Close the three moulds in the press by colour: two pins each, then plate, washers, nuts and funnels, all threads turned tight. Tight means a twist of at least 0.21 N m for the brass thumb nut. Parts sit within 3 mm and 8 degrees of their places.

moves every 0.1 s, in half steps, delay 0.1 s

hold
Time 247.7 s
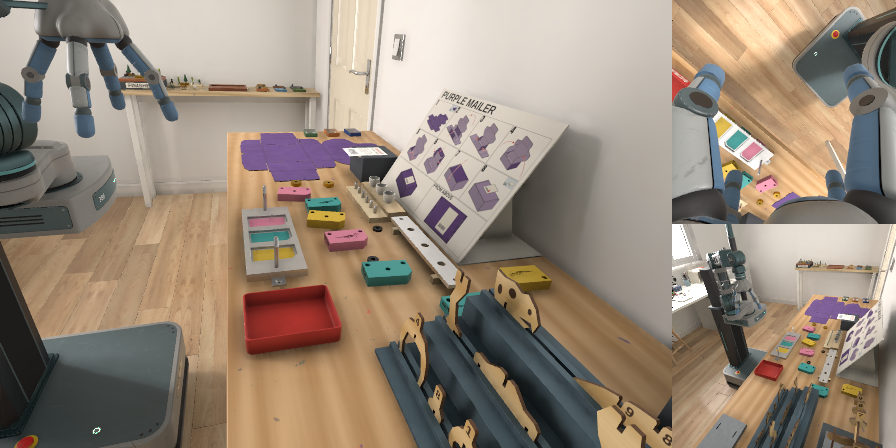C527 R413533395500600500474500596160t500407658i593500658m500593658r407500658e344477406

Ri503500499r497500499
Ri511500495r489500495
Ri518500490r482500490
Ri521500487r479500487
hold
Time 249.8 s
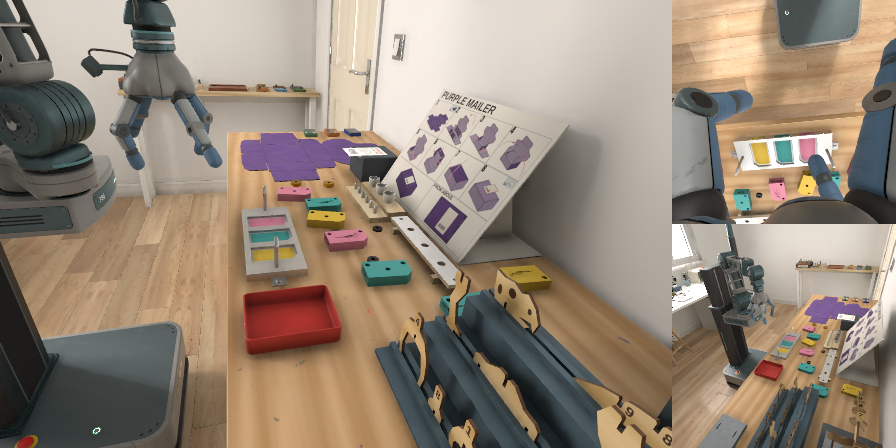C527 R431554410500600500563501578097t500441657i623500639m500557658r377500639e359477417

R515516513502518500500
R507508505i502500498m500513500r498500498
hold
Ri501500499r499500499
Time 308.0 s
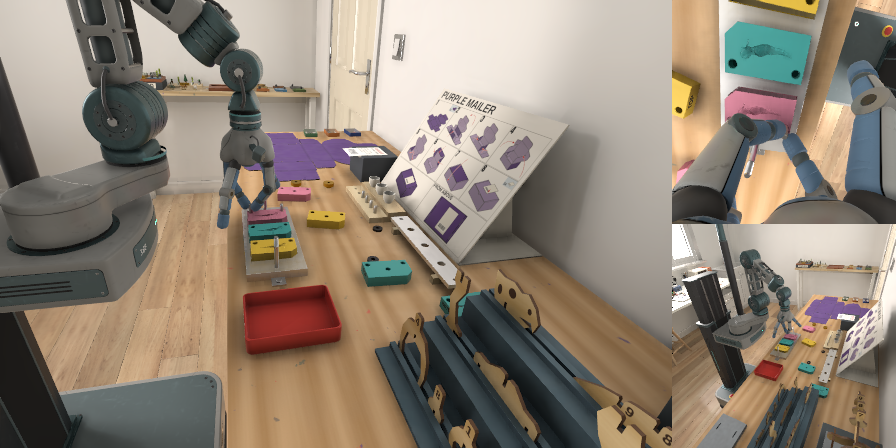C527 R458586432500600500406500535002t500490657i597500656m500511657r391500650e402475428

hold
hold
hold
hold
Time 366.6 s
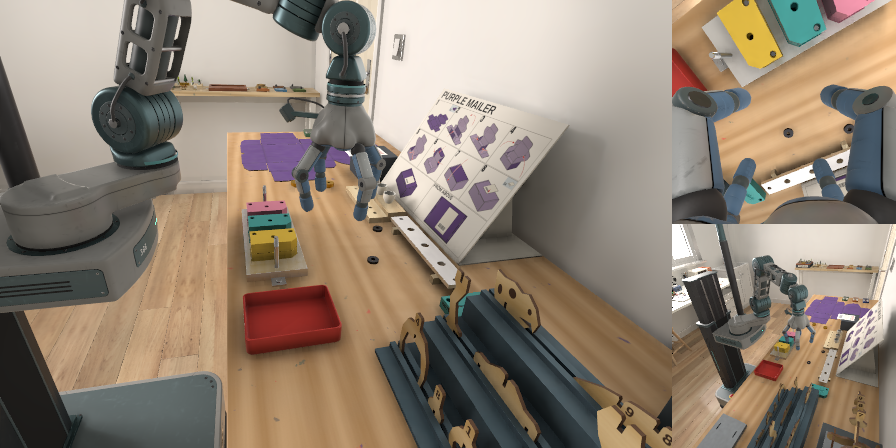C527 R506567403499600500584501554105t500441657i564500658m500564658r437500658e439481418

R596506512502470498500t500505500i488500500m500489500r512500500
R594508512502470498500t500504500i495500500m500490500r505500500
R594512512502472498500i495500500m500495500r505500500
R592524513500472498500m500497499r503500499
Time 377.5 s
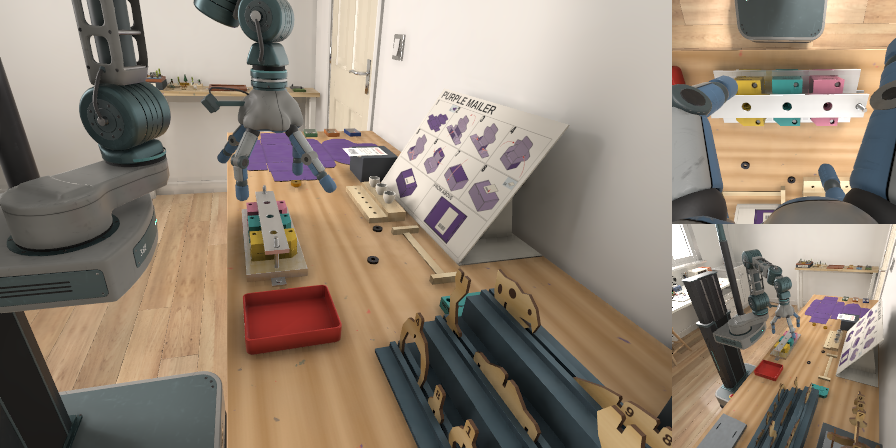C527 R474564414500600500552500586133t500424657i624500638m500576657r376500638e406475428

R540508488500504500500t500512500m500487500
R541512490500504500500t500512500m500488500
R539514488500506500500t500512500m500488500
R539514488500506500500t500512500m500488500
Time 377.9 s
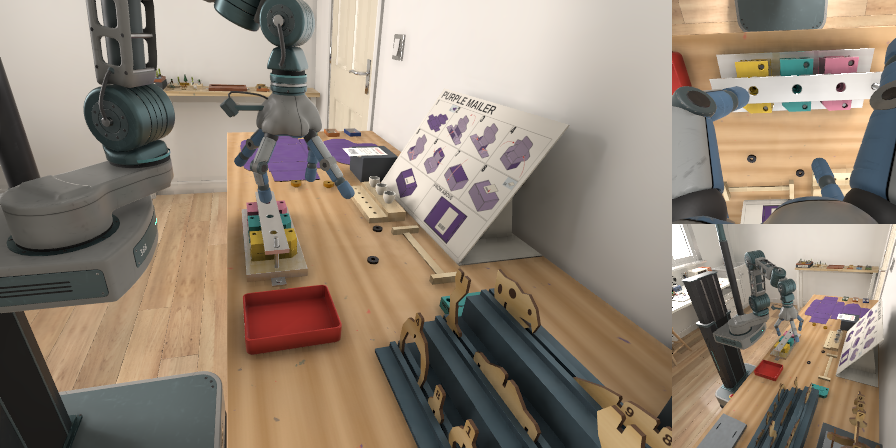C527 R482566412500600500555500584104t500439658i624500638m500562657r376500638e415476425

R539516488500506498500t500512500m500488500
R539516488500504498500t500512500m500488500
R537516489500504500500t500512500m500488500
R537516489500506500500t500512500m500488500
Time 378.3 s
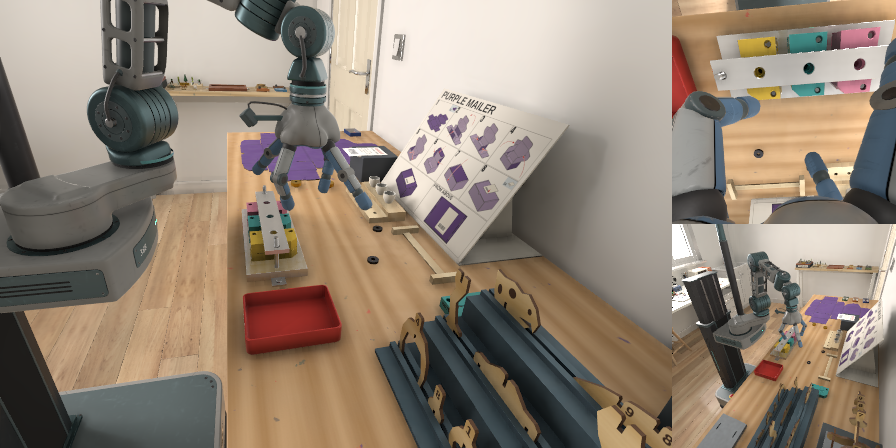C527 R490569409500600500558500582076t500453658i624500638m500549658r376500638e424477423

R537516491500506498500t500512500m500488500
R537516491500506498500t500512500m500488500
R539516488500506500500t500513500m500488500
R539516488502506500500t500513500m500488500
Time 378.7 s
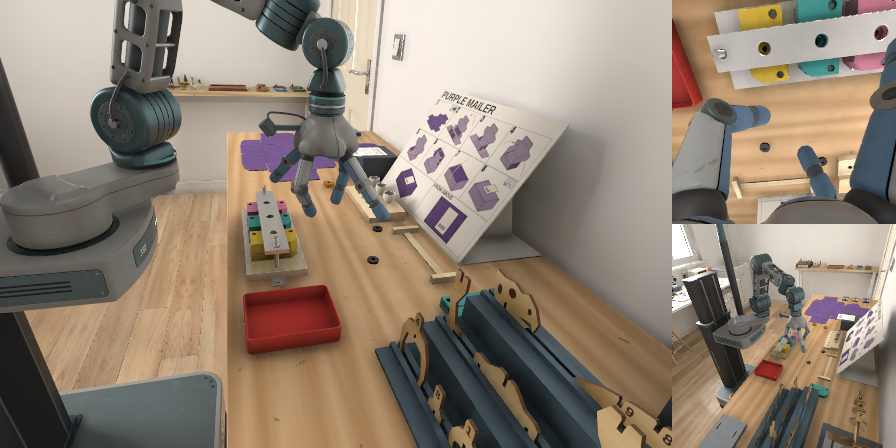C527 R499573407500600500562501579044t500470658i624500638m500533658r376500638e434479420

R539516488502506500500t500513500m500488500e535520493
R537516489500506498500t500506500m500488500e533518494
R535516491500506498500t500506500m500492500
R539518488500506498500m500494500
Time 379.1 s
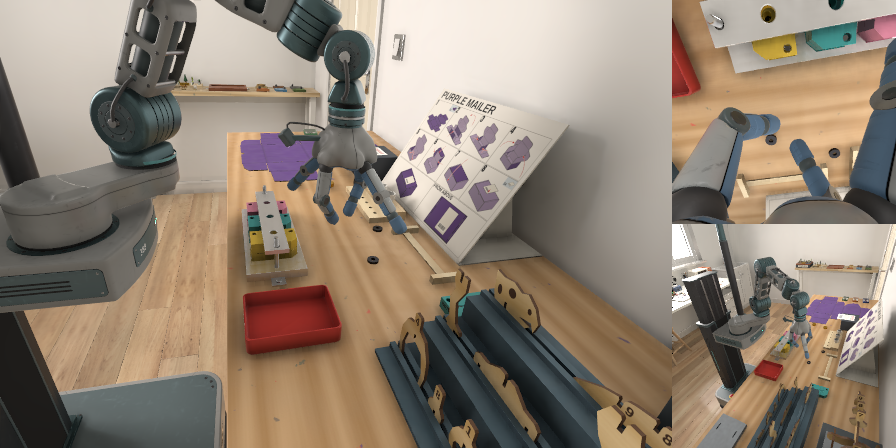C527 R506576405500600500565500576022t500481658i624500638m500522658r376500638e440482418

R537518489500504500500t500503499m500497499
R535518491500504500500t500506497i497500503m500492496r501500501
R535520489500504500500t500501500i500500501m500498500r500500499
R535522489500506498500t500499501r500500499
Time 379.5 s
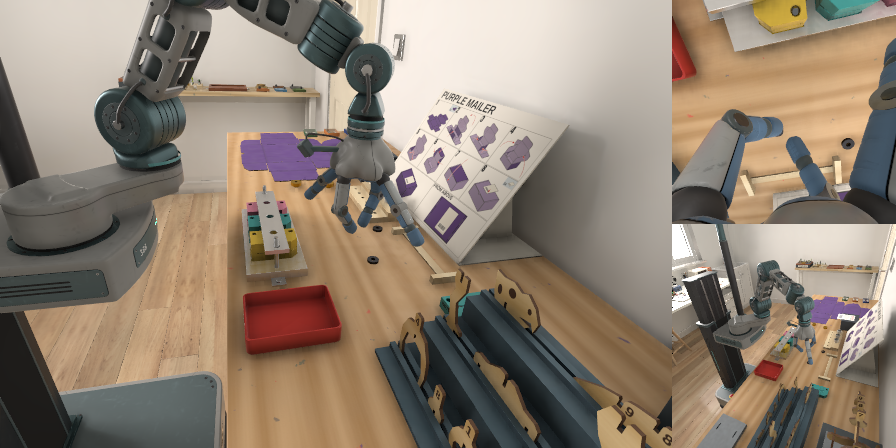C527 R515581403499600500568500574009t500487656i623500639m500514656r377500639e450486415

R533524492i501500499r499500499
R531526492500504500500
R523528493500504500500
R513528495
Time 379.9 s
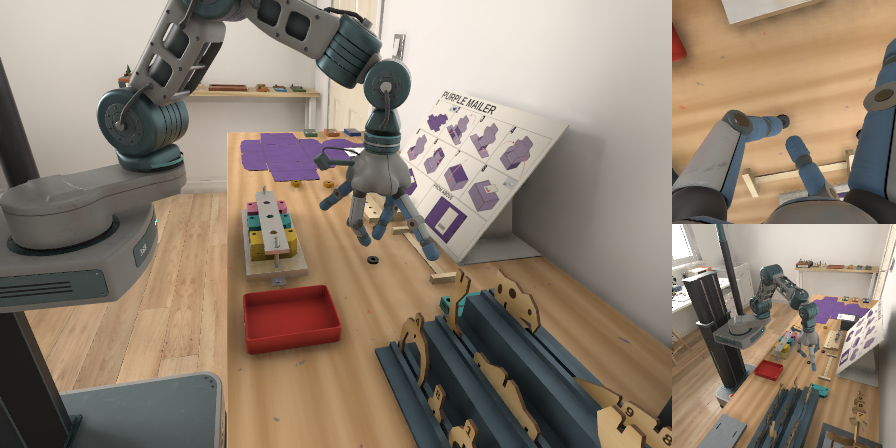C527 R520585401499600500570501572013t500484658i624500638m500516658r375500637e456489414

R506522499
R502516500
hold
hold
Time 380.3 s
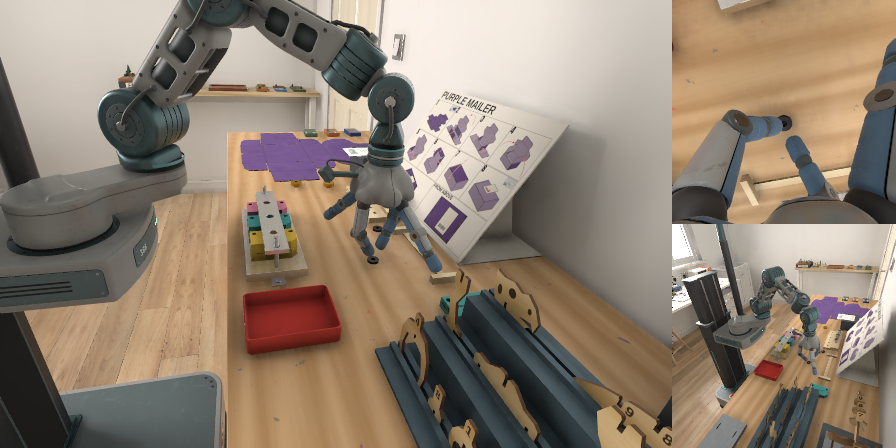C527 R522590401500600500570500571013t500484658i624500638m500516658r376500638e459491413

R498500500
hold
R500502500
R500508500
R500516500
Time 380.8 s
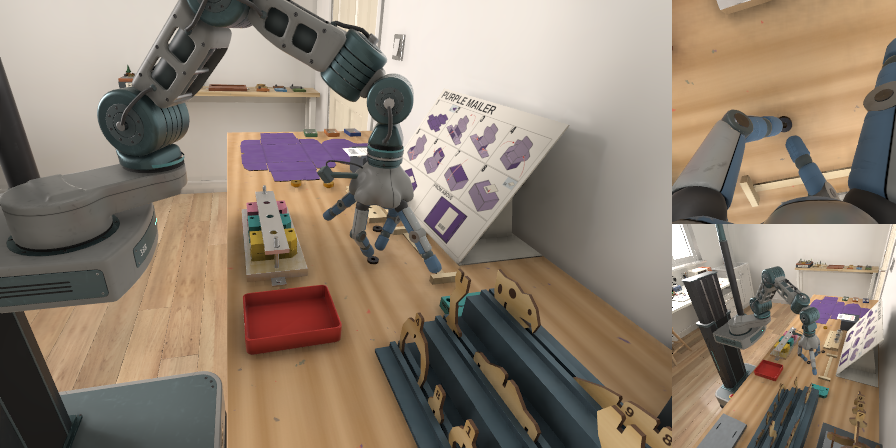C527 R522590401500600500570500571013t500484658i624500638m500516658r376500638e459492413

R500520500
R500518500
R500512500
hold
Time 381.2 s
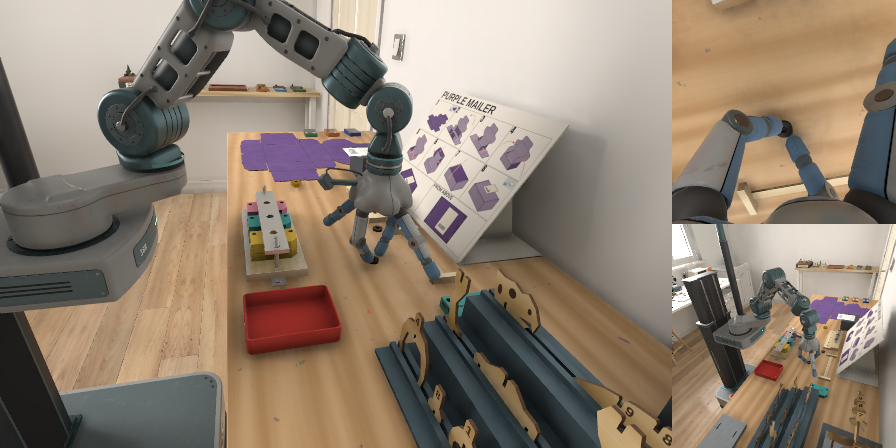C527 R522594401500600500570500571013t500484658i624500638m500516658r376500638e460493413

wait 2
Rt500501500m500495500
hold
Rm500499500
Rt500504498i499500501m500496497r502500502
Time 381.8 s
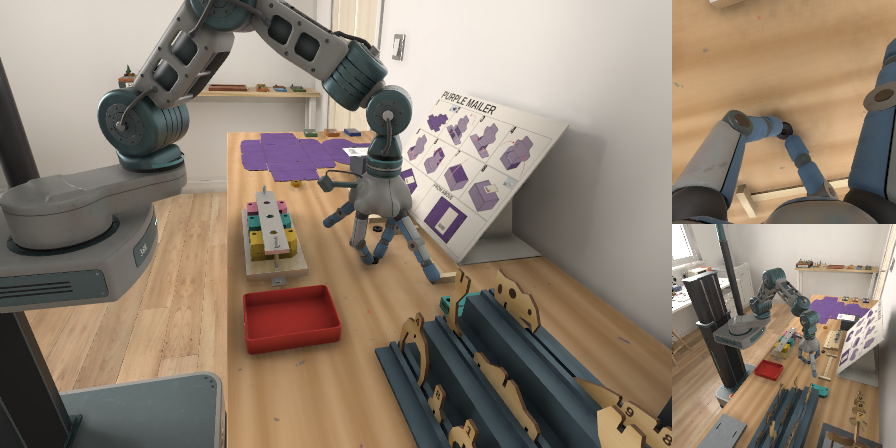C527 R522594401500600500570500571011t500484658i624500638m500514658r376500638e460493413

Rt500506497i496500503m500494496r506500506
Ri494500506m500493496
Rt500505498i493500506m500493497r507500506
Ri493500505m500494497r507500506
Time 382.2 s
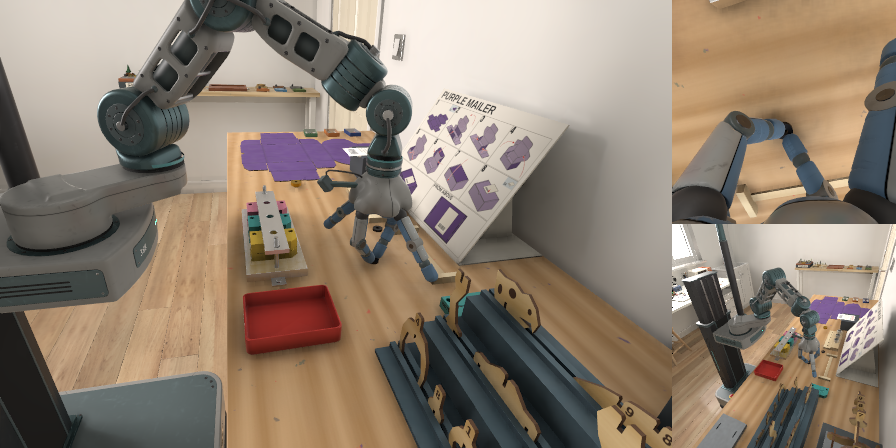C527 R522594401500600500570500571003t500489656i621500641m500511656r380500642e460493413

R496490499500502500500i493500505r507500506
R491470496500504500500i493500505r506500505
R471448489500508500500i493500505r505500503
R441436481500514500500i493500505r503500502
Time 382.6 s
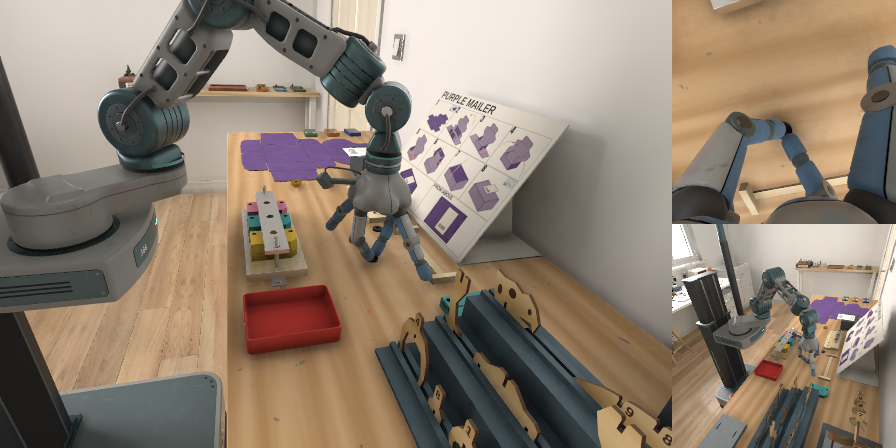C527 R521591400500600500571500570002t500489656i613500647m500510655r387500648e459492413

R416436476500520500500i493500505
R400440468500524500500i494500503r505500503
R393446466500528502500i497500501
R392448466500528502500i501500499
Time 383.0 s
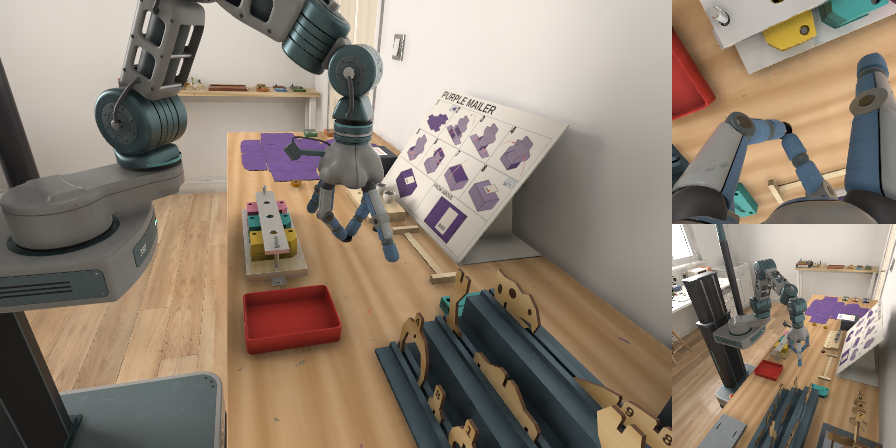C527 R505578395501600500580499560002t500489656i605500653m500510655r391500650e442482414

R396456467500524502500i497500501r504500502
R402470470500520502500i495500503r504500502
R426492478500514502500i495500503r504500502
R459518488500508502500i495500502r504500502
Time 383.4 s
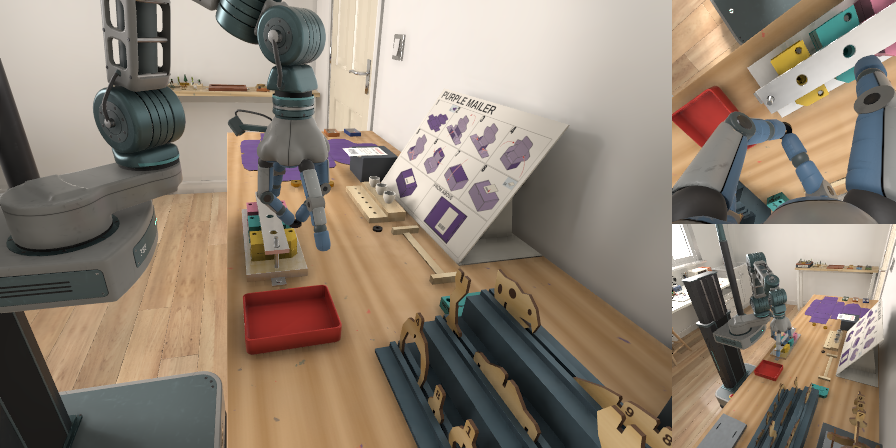C527 R483570388501600500589499545002t500489656i602500654m500510655r396500653e423476418

R485526495i498500501r504500502
R498516498i499500500
Ri499500500r503500501
R500500500
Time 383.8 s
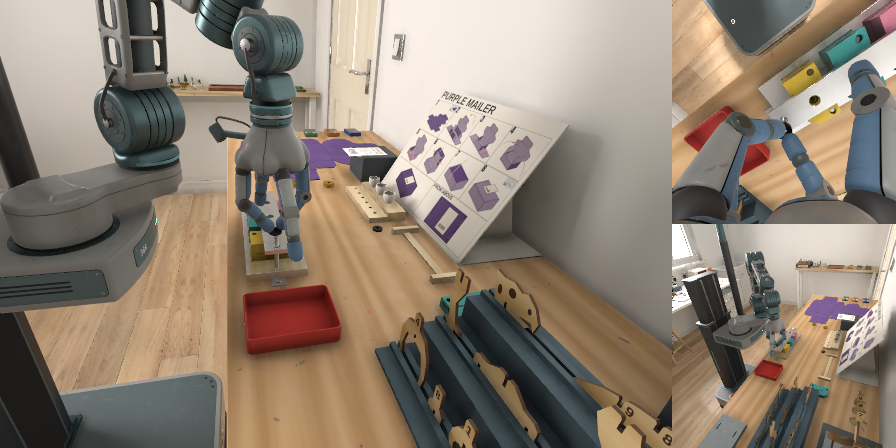C527 R478573387501600501591499542002t500489656i598500656m500510655r400500655e421476419

hold
R500502500
R500506500
R502508500
R502510500
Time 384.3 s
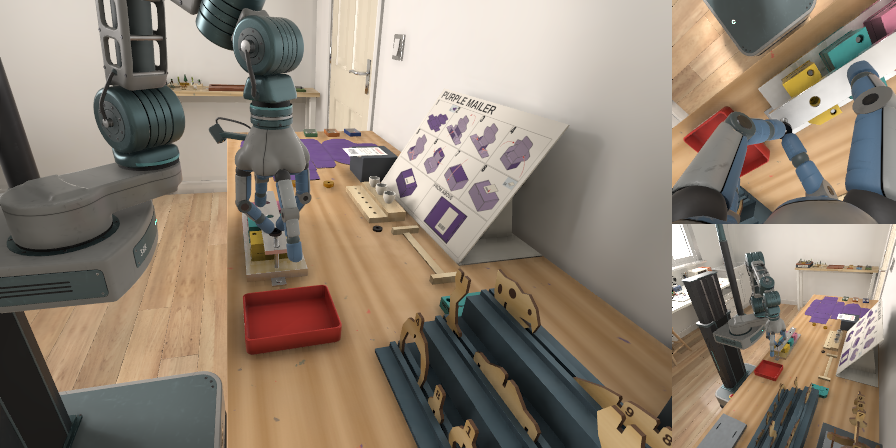C527 R478574387500600500591500542002t500489656i597500656m500510655r402500656e422476418

R500510502
R500508502
R500508500
R500508498
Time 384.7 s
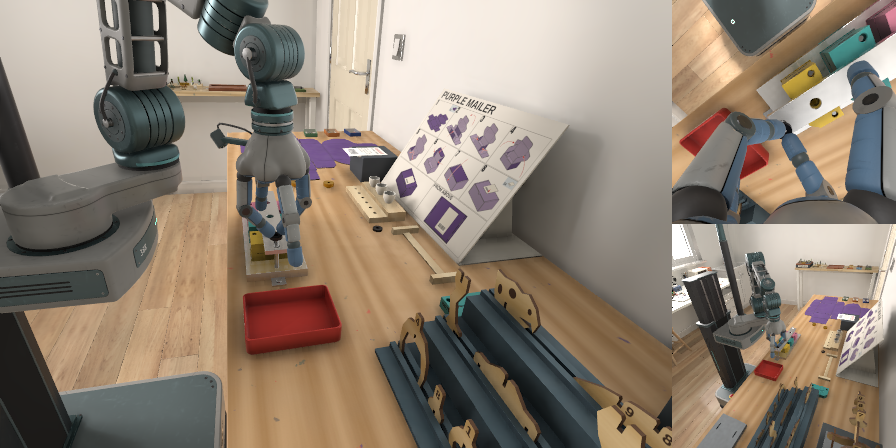C527 R478575387500600500591500542002t500489656i597500656m500510655r402500656e423476418

R500510498
R500510500
hold
hold
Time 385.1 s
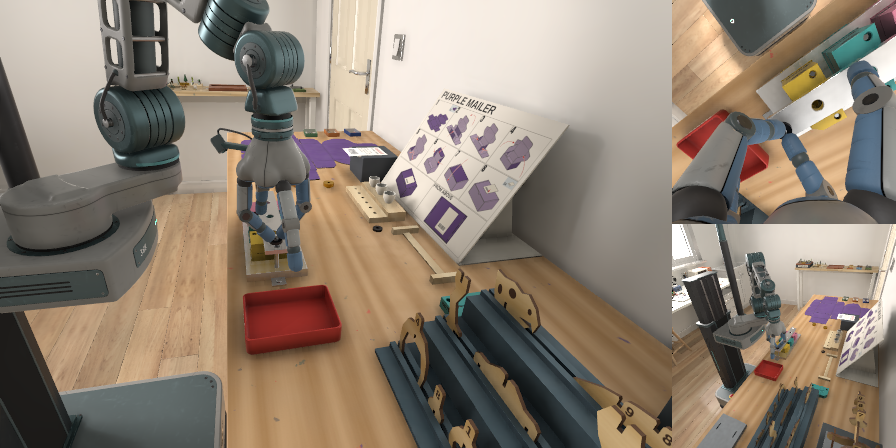C527 R478577387500600500591500542002t500489656i597500656m500510655r402500656e424476417

R500502500
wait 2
R500500500i503500499m500496498r498500499
R500498500t500499500i512500494m500500499r488500494
Rt500496501i522500487m500505502r482500489
R502492502t500495501i519500487m500506502r480500487
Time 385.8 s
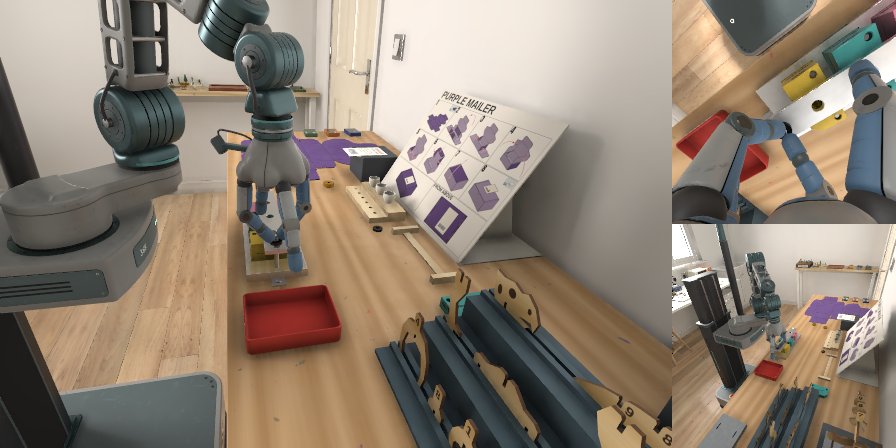C527 R478577387500600500591500542002t500489656i600500655m500510655r400500655e424476418

R505474503i517500487r484500489
R512458512r489500492
R542468537r493500494
R572492565500498502500
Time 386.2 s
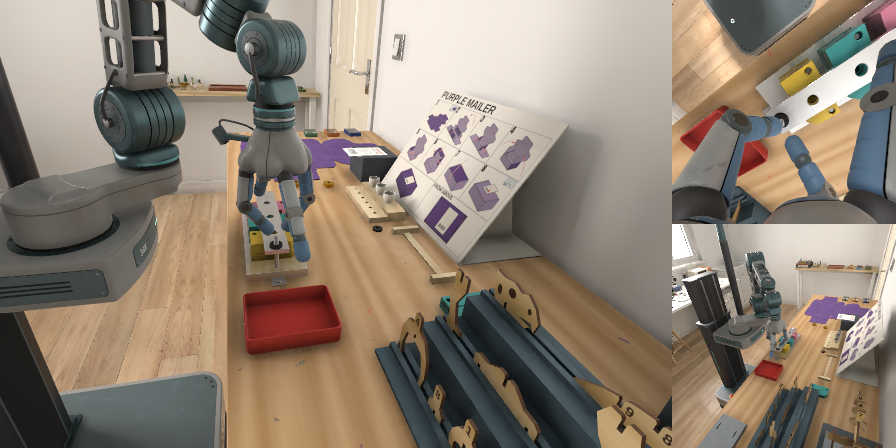C527 R479573388500600500591499542012t500484657i621500640m500515657r379500641e422476419

R592514584500496502500e558520505
R597524589500494500500
R595528592500494498500
R599530591500494498500
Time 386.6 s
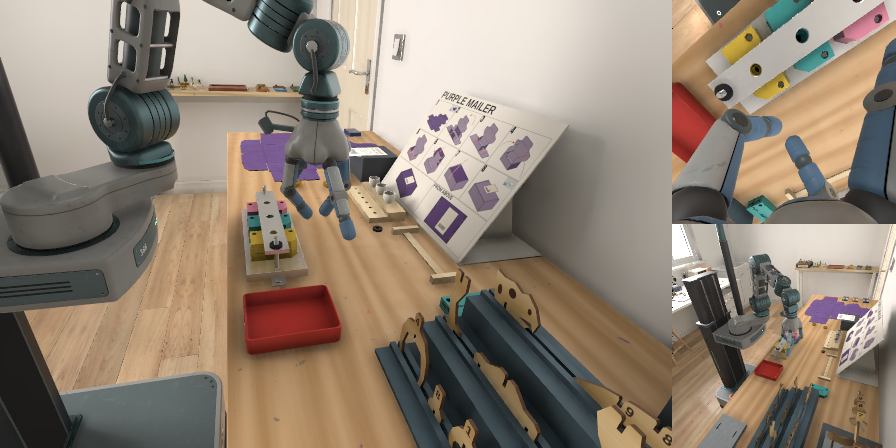C527 R499574406499600500590501544013t500484657i624500639m500515657r376500638e437481421

R599532591
R595534590502496498500
R584538577502496498500
R571542562502496498500
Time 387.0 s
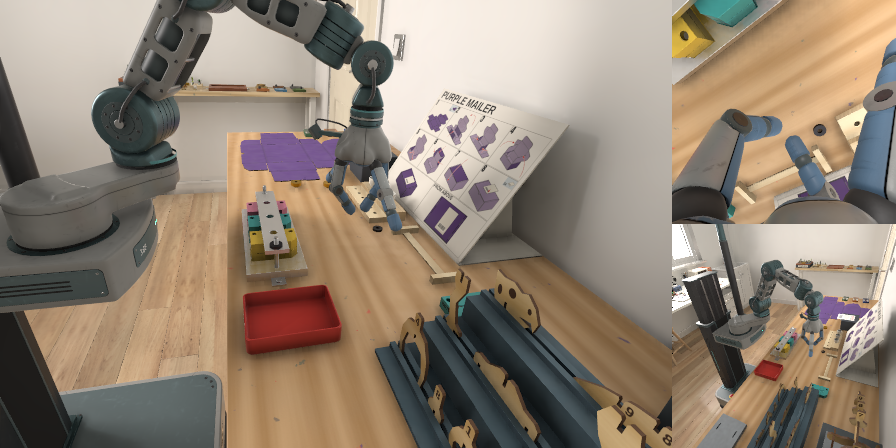C527 R516580423499600499588501547013t500484657i624500639m500515657r376500638e450488424

R546544540
R522542518
R507526505
hold
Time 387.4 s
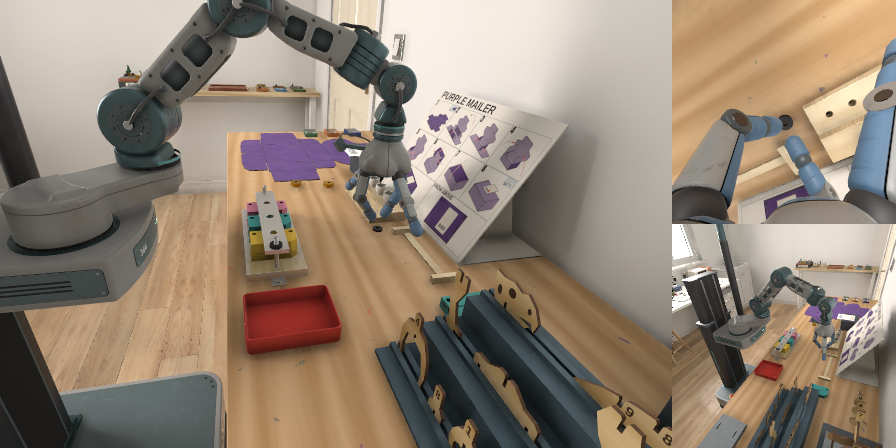C527 R527589433499600500587501548013t500484657i624500639m500516657r376500638e461495427

hold
hold
hold
R502508498
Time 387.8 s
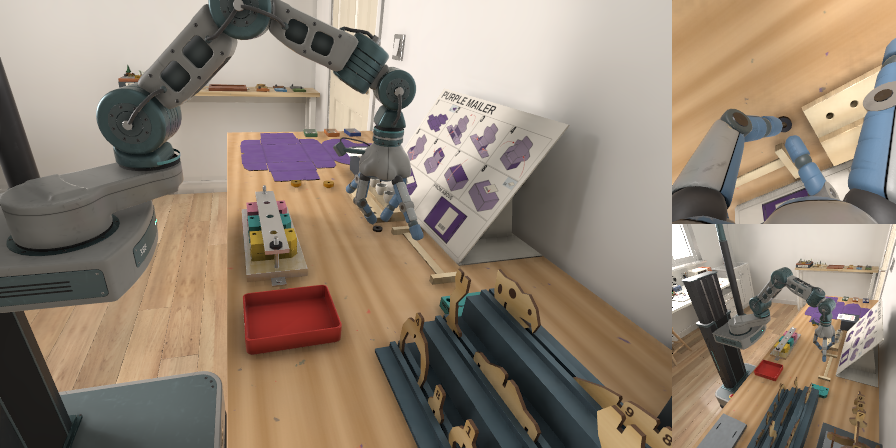C527 R527590433500600500587500548013t500484657i624500639m500516657r376500638e461496427

R502518498
R500522498
R500518500e501512504
R500510500
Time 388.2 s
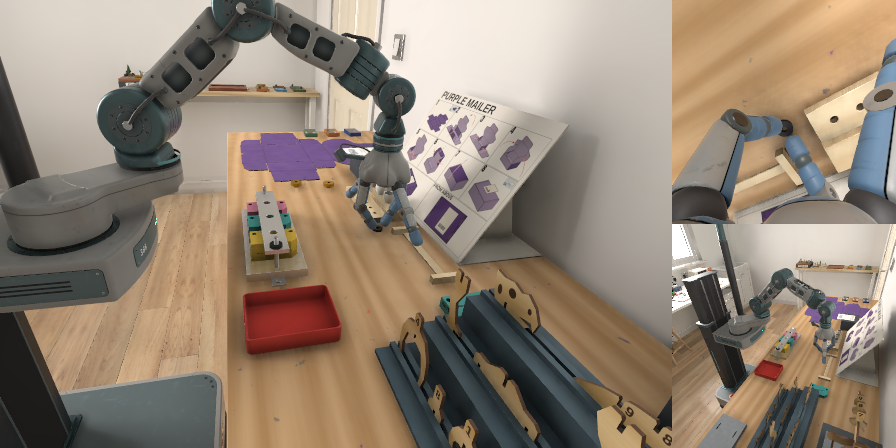C527 R527594432500600500588500548013t500484657i624500639m500516657r376500638e462497427

hold
hold
R500500498
Rt500504500m500496500
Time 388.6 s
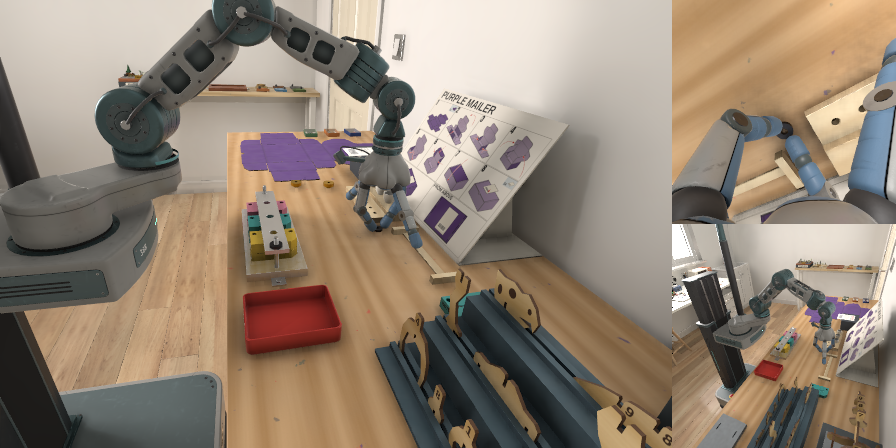C527 R527594432500600500587500548013t500484657i624500639m500516657r376500638e462498427

hold
Rt500504500m500495500
R498500500t500501499m500497498r501500500
Rt500506497i497500503m500490495r504500503
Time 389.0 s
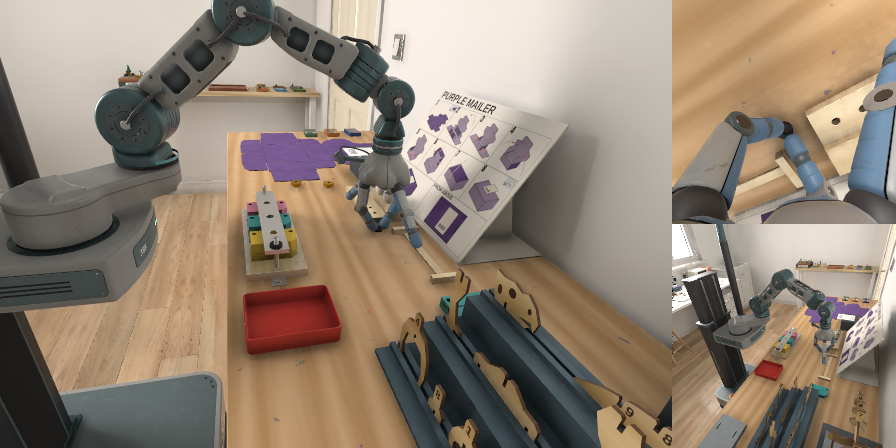C527 R527594432500600500587500548007t500487657i624500639m500513658r376500638e462498427

Rt500506497i493500506m500490495r507500506
Ri493500506r507500505
Ri493500506r507500505
R500498500i493500505r507500505
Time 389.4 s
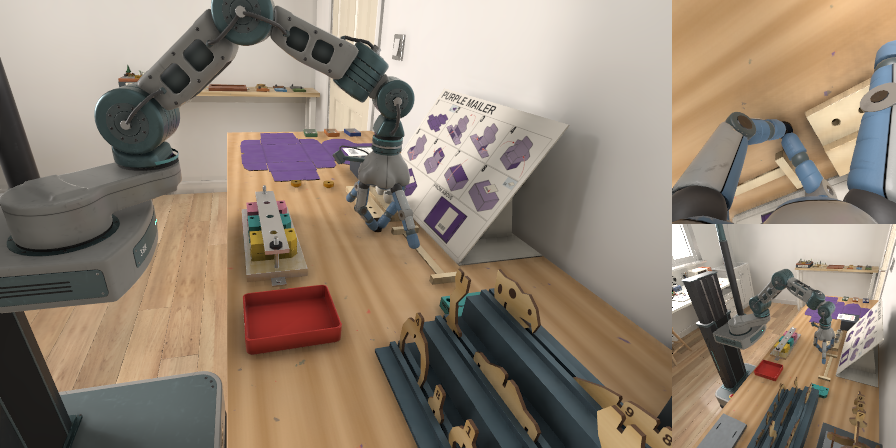C527 R527594432500600500587500548002t500489656i618500644m500510656r383500643e462498427

R496478501500498500500i493500505r507500505
R486454503i493500505r507500504
R455436509500498500500i493500505r507500505
R421434513500496500500i493500504r506500504
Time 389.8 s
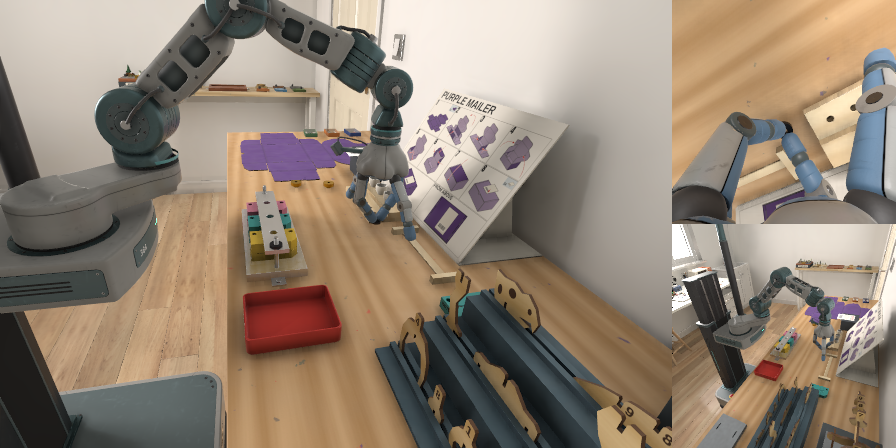C527 R525588433500600500587500549002t500489656i610500649m500510656r390500649e460495428

R392440519500494500500i497500502r505500503
R378452520r507500504
R374460521500496502500i498500501r507500504
R372462521500494502500i499500500
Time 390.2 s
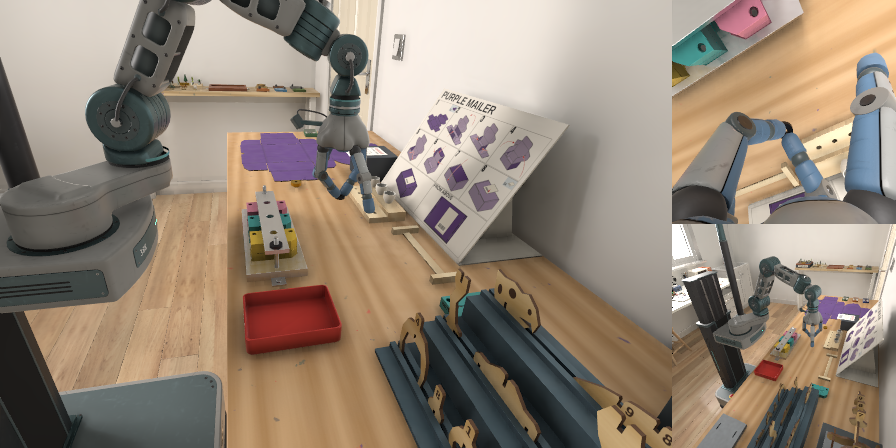C527 R502576436501600500586499552002t500489656i606500652m500510656r397500653e439484430

R370464521498494502500r504500502
R372468523498494502500i498500501
R382478521i496500502r502500501
R399492516500496502500
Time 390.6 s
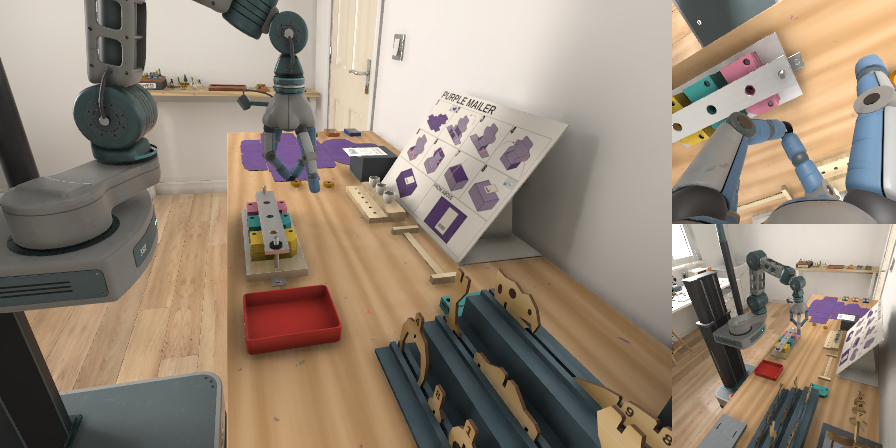C527 R476569441501600500583499555002t500489656i604500653m500510656r402500655e412476431

R435514511
R469530506i497500501
R492526502
Ri497500501
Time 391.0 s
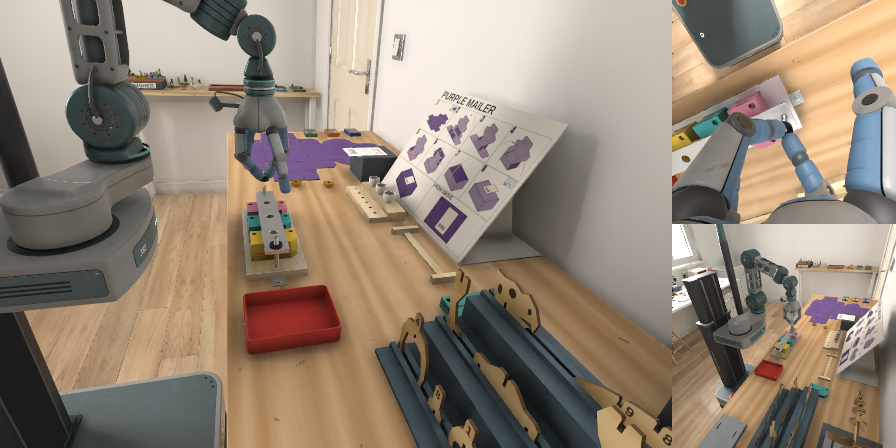C527 R464572443501600501582499557002t500489656i600500655m500510656r403500656e399475431

hold
hold
hold
R500504500
R500508500
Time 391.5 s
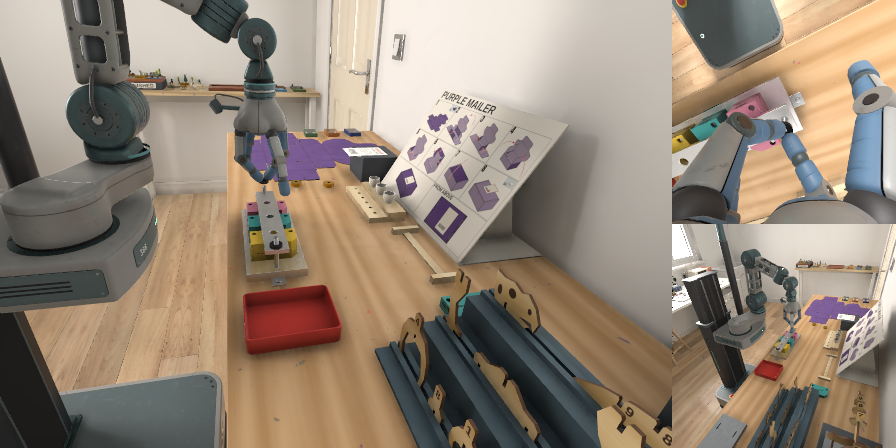C527 R464573443500600500582500557002t500489656i598500656m500510656r403500656e400475431

R502510500498500500500
R502508500
R500508500
R500510500
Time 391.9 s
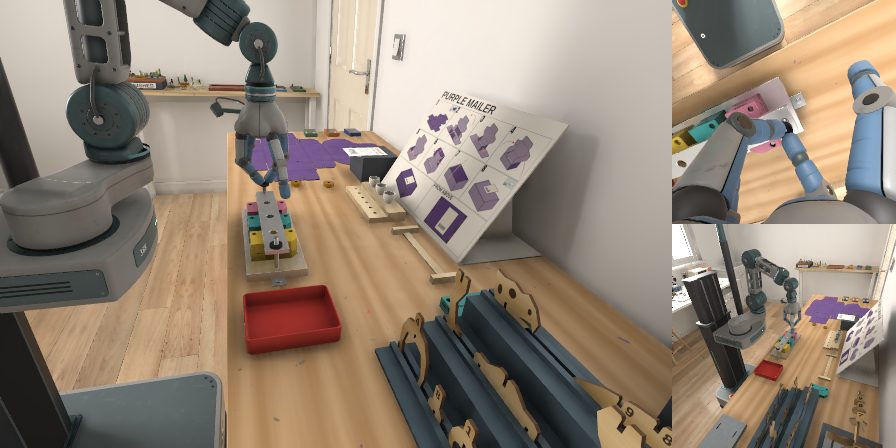C527 R464575443500600500582500557002t500489656i598500656m500510656r403500656e401476431

R500510500
R500508500
R500508500
R500508500
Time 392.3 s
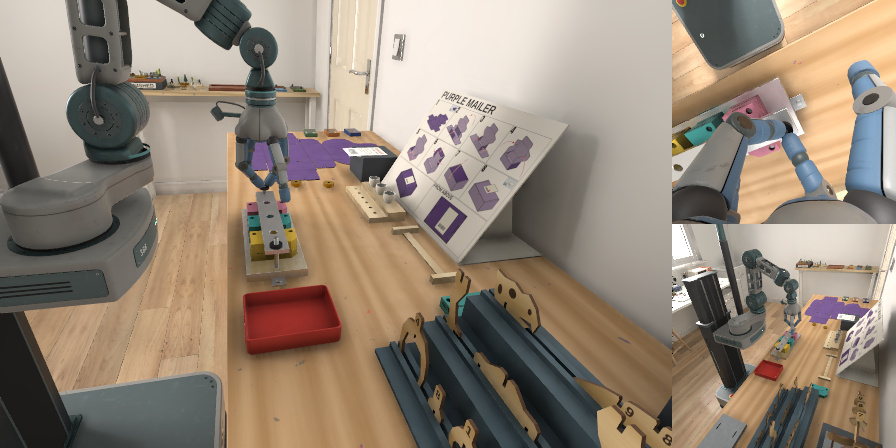C527 R464577443500600500582500557002t500489656i598500656m500510656r403500656e402476431

hold
R500502498
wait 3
R500500500t500501499i507500497m500497498r493500496
R500498500t500497501i515500492m500503500r485500492
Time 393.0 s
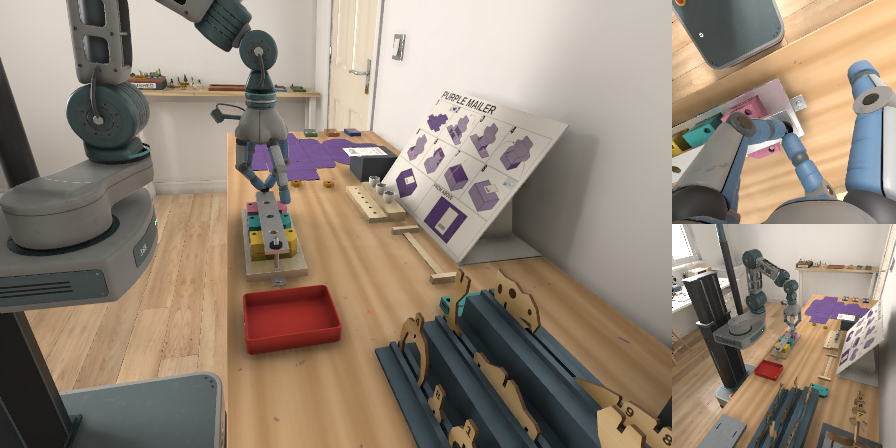C527 R464577443500600500582500557002t500489656i598500656m500510656r403500656e403476431

R500494500t500494501i520500488m500507501r475500484
R500482498t500494502i515500490m500508502r481500488
R500468500t500496501i512500490r488500490
R500454500i509500492r493500494
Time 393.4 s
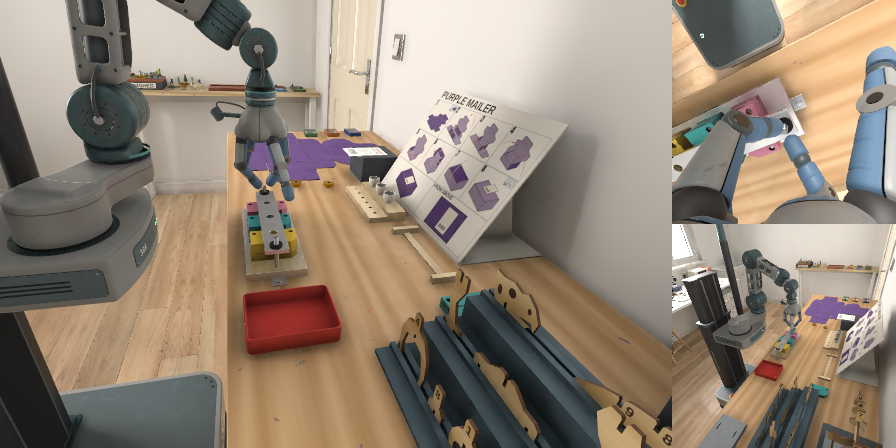C527 R464576443500600500582500557011t500484657i615500646m500515657r383500644e402476431

R500448500m500501500
R500454500
R500468500
R502484500
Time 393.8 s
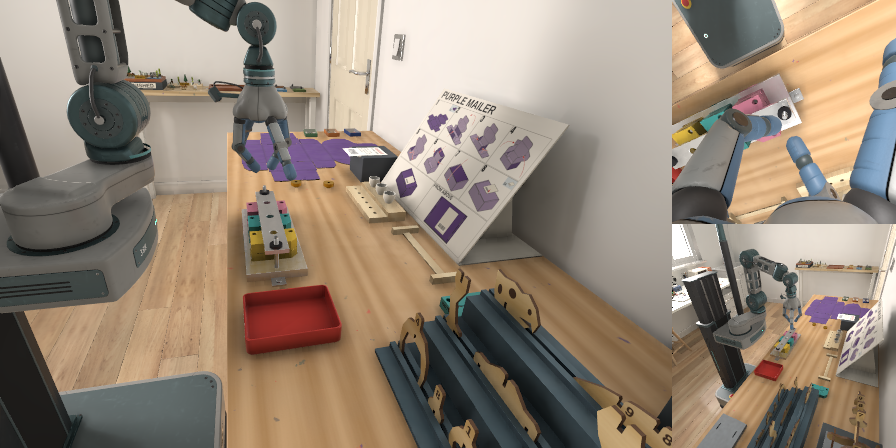C527 R464566443500600500582500557015t500483658i623500639m500517658r376500638e397475430

hold
R500500500
hold
Rt500499500m500501500
Rt500489504i496500504m500511504r504500504
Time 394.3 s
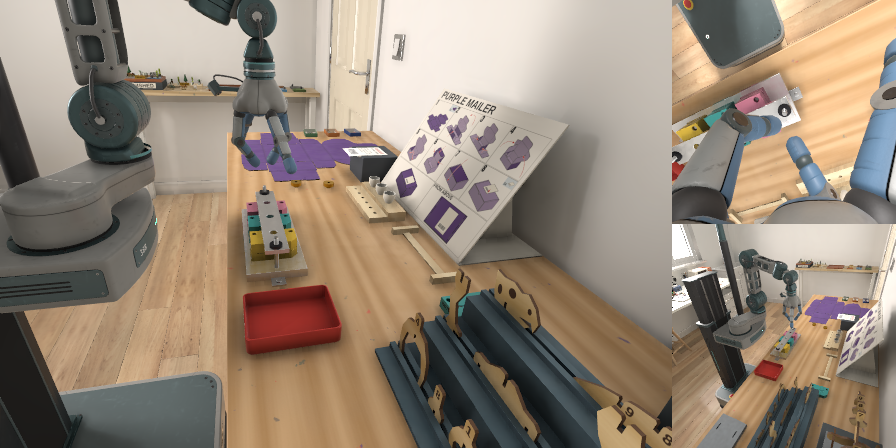C527 R464564443500600500582500557015t500483658i624500638m500517657r376500638e397475430

Rt500464507i487500510m500536507r514500510
Rt500445505i476500516m500560504r524500516
Rt500438497i474500516m500565497r526500516
Rt500455493i480500511m500548493r520500511
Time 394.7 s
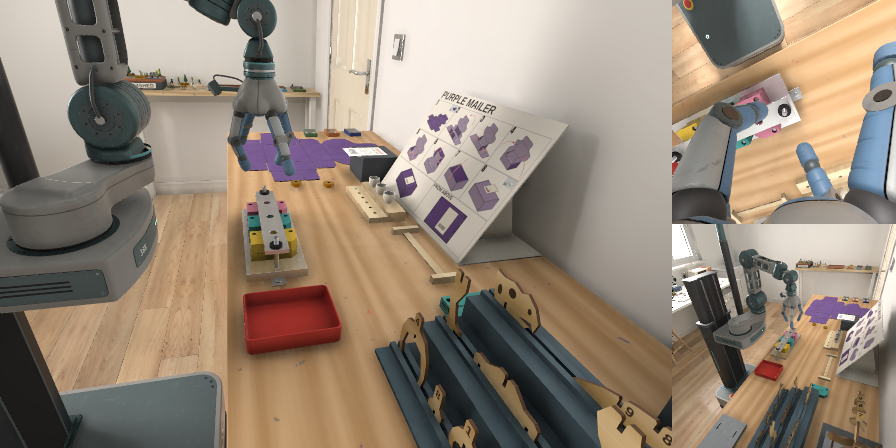C527 R464564443500600500582500557075t500451665i613500647m500546664r387500647e397475430

hold
Rr505500502
hold
Rt500505499i493500500m500495499r506500500
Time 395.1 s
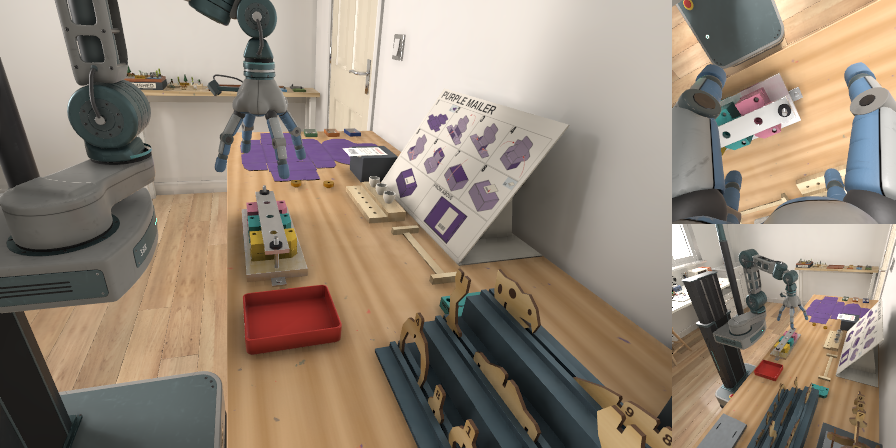C527 R464564443500600500582500557160t500407658i594500657m500592658r406500657e397475430

R505502507500498500500t500512500i488500500m500489500r512500500
R511506516500496500500i488500500m500488500r512500500
R519508525500492500500t500511500i489500500m500489500r511500500e525502513
R525510532500490500500t500510500i489500500m500489500r511500500
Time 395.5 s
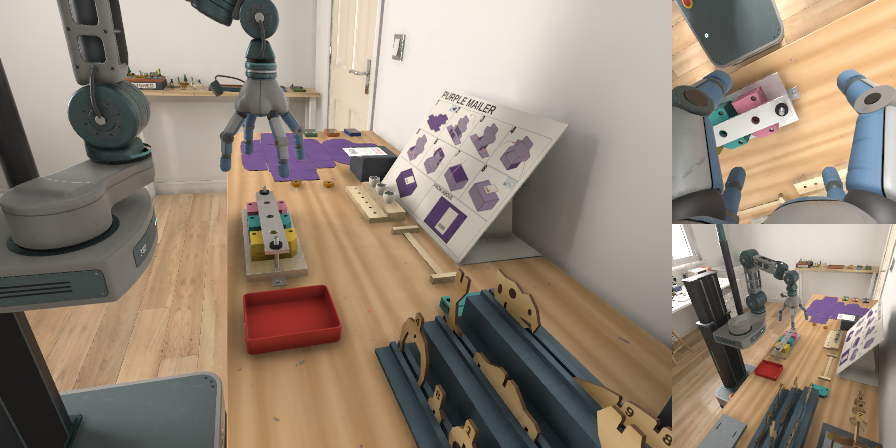C527 R465564444500600500582500558148t500417658i584500658m500584658r416500658e398475430

R526512538502488500500t500510500i489500500m500489500r511500500
R528514539502486500500t500510500i489500500m500489500r511500500
R528514541500484500500t500510500i489500500m500489500r511500500
R528514541500482500500t500510500i489500500m500489500r511500500
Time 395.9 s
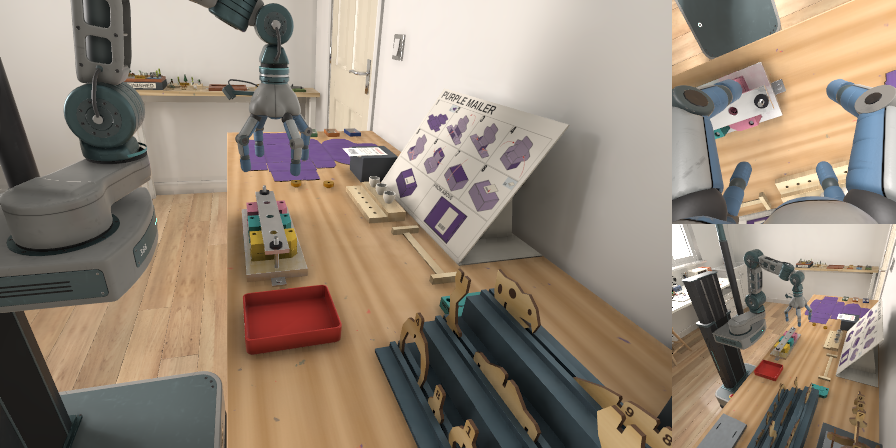C527 R471567453500600500575500566121t500430658i570500658m500570658r430500658e408477434

R530514541502482500500t500510500i489500500m500489500r511500500
R530514539502482500500t500510500i489500500m500489500r511500500
R528512539500482498500t500511500i489500500m500489500r511500500
R528512541500482498500t500511500i488500500m500489500r512500500
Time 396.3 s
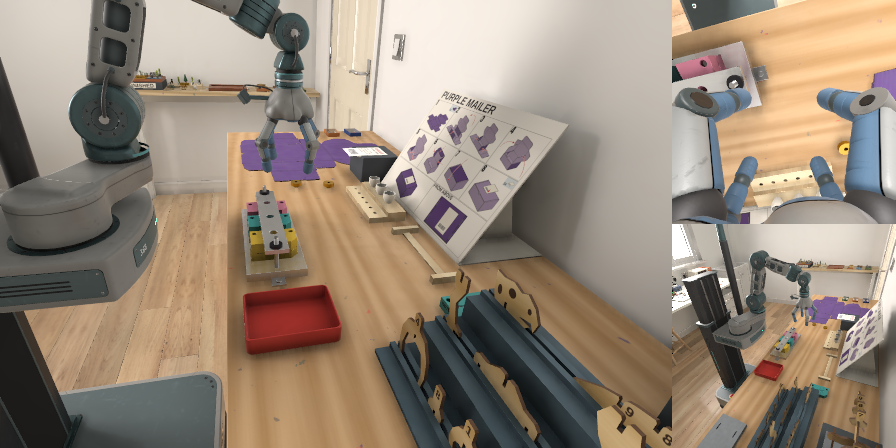C527 R476570460499600500567501574099t500441658i559500658m500559658r441500658e414478437

R528514541502482500500t500512500i488500500m500488500r512500500
R528514539502482500500t500513499i488500499m500488499r512500499
R528514539502482500500t500514499i487500499m500487499r513500499
R528512541500482500500t500513500i487500500m500487500r513500500
